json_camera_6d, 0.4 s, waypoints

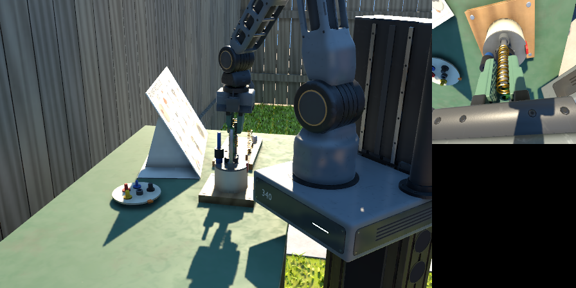R 53 -46 1235, 0 94 35, 97 8 -22, 15. Base. Camera 561, 0 -94 -34
{"arm": {"position": [0.053, -0.046, 1.235], "rotation": [0.233, -0.339, 0.911, 0.973, 0.081, -0.218], "gripper": 0.015}, "base": [0.000, 0.000, 0.000]}

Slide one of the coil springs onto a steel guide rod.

{"arm": {"position": [0.053, -0.024, 1.243], "rotation": [0.233, -0.341, 0.911, 0.973, 0.086, -0.216], "gripper": 0.012}, "base": [0.001, 0.000, -0.001]}
